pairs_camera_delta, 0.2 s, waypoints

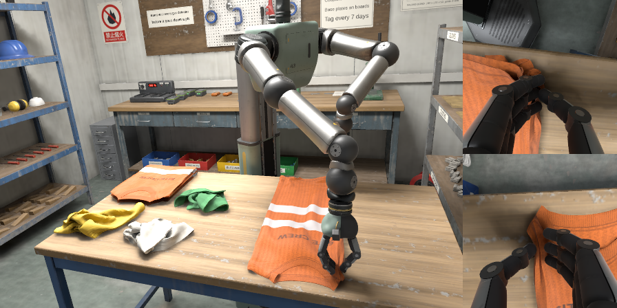R 284 297 950, 1 99 15, -95 -4 31, 10, tips 0 -14 144, 23 14 146, 0 14 146, -23 14 146. L 449 103 1465, 7 94 33, 95 3 -30, 0, tips 0 6 145, 23 -2 146, 0 -7 148, -23 -2 146. Base. Camera 1449, -8 -94 -33

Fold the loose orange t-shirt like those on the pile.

R: position x=+2 y=+0 z=+0 rotation rx=-0.9 ry=+0.0 rz=+0.2 grip=+8 thumb thumb_x=+0 thumb_y=-6 thumb_z=+1 index index_x=+0 index_y=+3 index_z=+1 middle middle_x=+0 middle_y=+4 middle_z=+1 ring ring_x=+0 ring_y=+4 ring_z=+1 | L: position x=+2 y=+0 z=+0 rotation rx=+0.4 ry=-0.1 rz=+0.1 thumb thumb_x=+0 thumb_y=+1 thumb_z=-1 index index_x=+0 index_y=-3 index_z=+0 middle middle_x=+0 middle_y=+9 middle_z=-5 ring ring_x=+0 ring_y=-4 ring_z=+0 | base forward=+0 left=+0 turn_left=+0.0
